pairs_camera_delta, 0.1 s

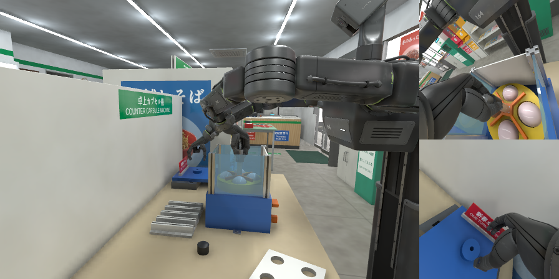R -62 95 1161, -2 99 14, -99 -4 15, 58, tips 13 4 105, 19 74 105, 5 75 105, -8 33 56, -18 33 50. L 102 55 777, -1 99 15, -85 7 -52, 17, tips 24 -27 103, 13 -58 105, 2 -54 105, -11 -52 102, -23 -54 92. Base. Camera 1142, 1 -99 -14

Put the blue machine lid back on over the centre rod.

R: position x=+1 y=-1 z=-1 rotation rx=+0.1 ry=+0.0 rz=+0.0 grip=+1 thumb thumb_x=+0 thumb_y=+0 thumb_z=+0 index index_x=+0 index_y=+0 index_z=+0 middle middle_x=+0 middle_y=+0 middle_z=+0 ring ring_x=+0 ring_y=+0 ring_z=+0 little little_x=+0 little_y=+0 little_z=+0 | L: position x=+3 y=-1 z=-1 rotation rx=-0.6 ry=+2.5 rz=+0.2 grip=-15 thumb thumb_x=-9 thumb_y=-38 thumb_z=-23 index index_x=+4 index_y=+28 index_z=-11 middle middle_x=+2 middle_y=+12 middle_z=-6 ring ring_x=+0 ring_y=-1 ring_z=+0 little little_x=+0 little_y=-1 little_z=+0 | base forward=+0 left=+0 turn_left=+0.0
